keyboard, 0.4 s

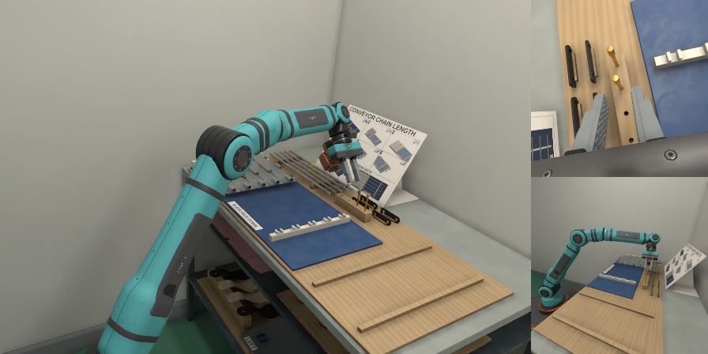R 337 574 1334, 31 79 -54, -87 0 -50, 26. Camera 705, 3 40 91, 100 -7 0

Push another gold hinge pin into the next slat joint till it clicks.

-
